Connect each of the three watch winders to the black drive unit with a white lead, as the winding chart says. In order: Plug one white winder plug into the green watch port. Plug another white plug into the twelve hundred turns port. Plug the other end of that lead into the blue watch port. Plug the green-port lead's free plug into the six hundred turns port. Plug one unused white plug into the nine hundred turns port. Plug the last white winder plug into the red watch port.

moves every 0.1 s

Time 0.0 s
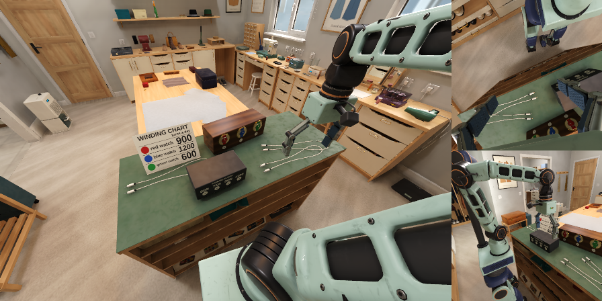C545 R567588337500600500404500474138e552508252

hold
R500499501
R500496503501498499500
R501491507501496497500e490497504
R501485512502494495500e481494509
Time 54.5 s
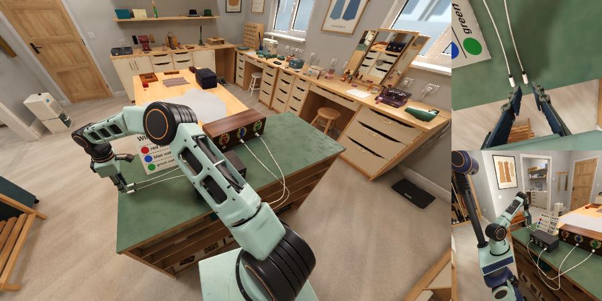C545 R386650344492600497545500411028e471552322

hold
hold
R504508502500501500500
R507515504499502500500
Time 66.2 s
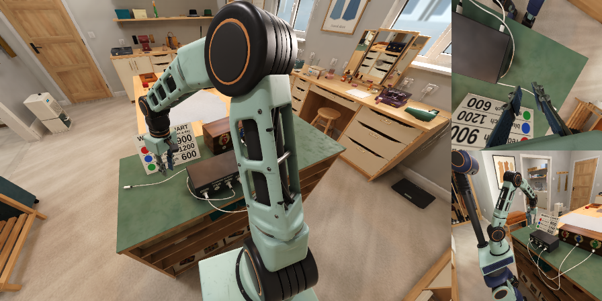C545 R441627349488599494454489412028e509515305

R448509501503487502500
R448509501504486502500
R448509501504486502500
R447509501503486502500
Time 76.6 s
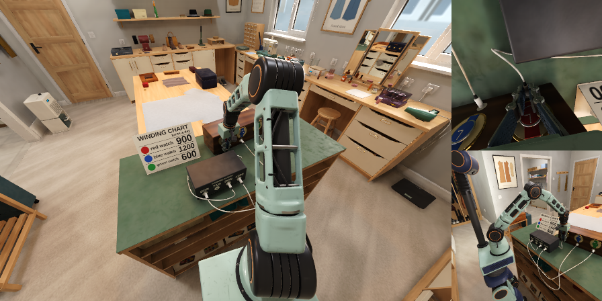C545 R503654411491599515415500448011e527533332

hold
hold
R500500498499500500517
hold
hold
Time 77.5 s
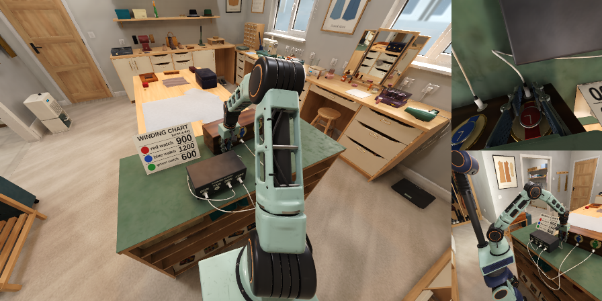C545 R503654410491599514415500448028e527533332

R501484498
R503472495
R504461493
R505453492500500500540
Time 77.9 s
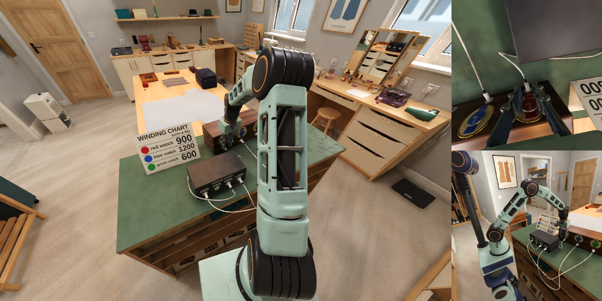C545 R504643408491599515415500448028e528527326

R505451492500500500540
R506451491500500500540
R506452489499500500540
R507453486499500500540
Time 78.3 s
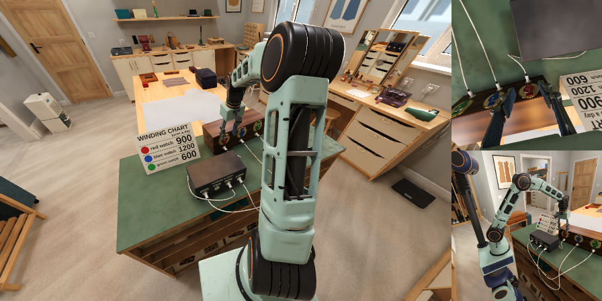C545 R507621404491598515415500448066e529518314

R510455482499500500540
R512459477499500500540
R513463474500500500540
R511472477500500499529
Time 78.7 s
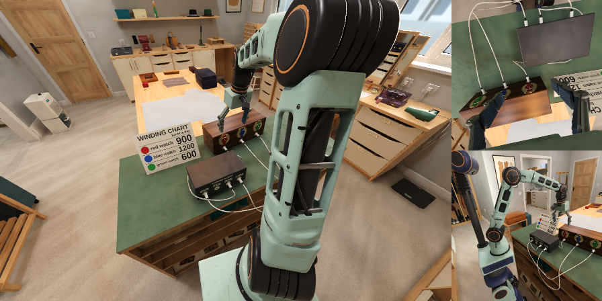C545 R511603394491598515415500448123e530511300

R508481483
R505489491
R503496496
hold
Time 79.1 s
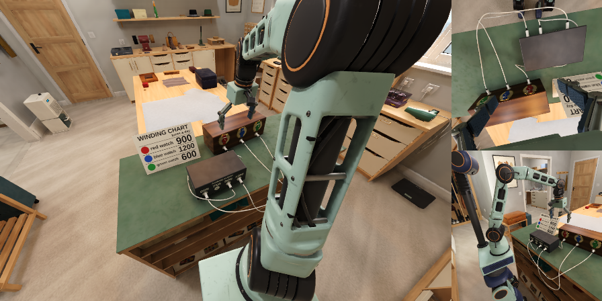C545 R514597389492598515415501448138e530508294

hold
hold
hold
hold
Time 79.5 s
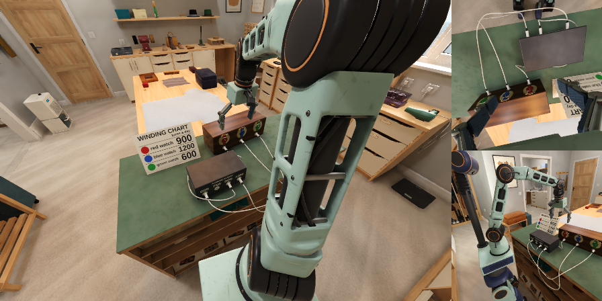C545 R514597389492599515414501448138e530508294

hold
hold
hold
hold
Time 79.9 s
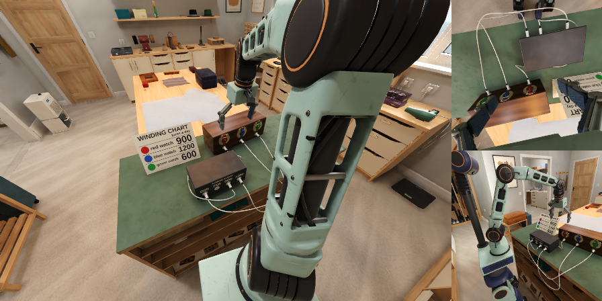C545 R514597389492599515414501448138e530508294

hold
hold
hold
hold
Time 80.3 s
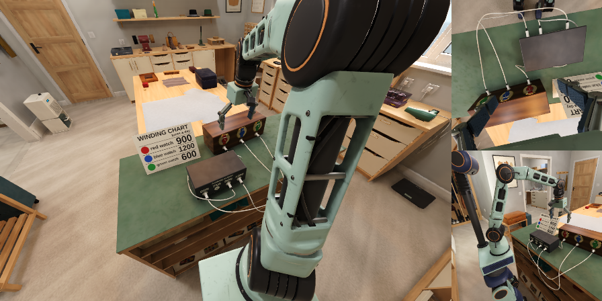C545 R514597389492599515414501448138e530508294

done
